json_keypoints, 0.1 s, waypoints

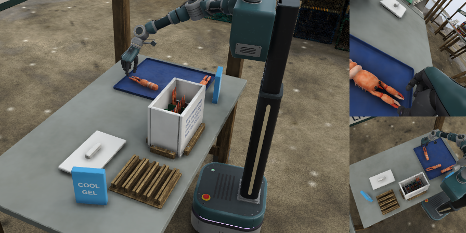R 643 -165 50, 0 2 -100, 37 93 2, 22, tips 15 21 124, 15 72 125, 6 44 74, -10 40 66, -21 39 60. Base. Camera -4 1546 1063, 18 -79 -58, -97 -25 4
{"arm": {"points": [642.4, -166.7, 170.3, 635.0, -183.9, 50.0, 650.5, -145.3, 50.7], "thumb": [14.9, 21.4, 123.9], "index": [15.4, 72.2, 125.1], "middle": [6.3, 43.8, 74.2], "ring": [-10.2, 40.2, 66.4], "little": [-21.1, 38.9, 60.0]}, "base": [0.0, 0.0, 0.000]}

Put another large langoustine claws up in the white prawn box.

{"arm": {"points": [640.4, -169.0, 147.1, 633.1, -186.0, 26.8, 648.8, -147.9, 27.5], "thumb": [15.2, 21.8, 124.0], "index": [15.3, 72.2, 125.0], "middle": [6.3, 43.4, 73.8], "ring": [-10.2, 40.2, 66.5], "little": [-21.4, 39.0, 60.2]}, "base": [0.2, 0.3, 0.000]}
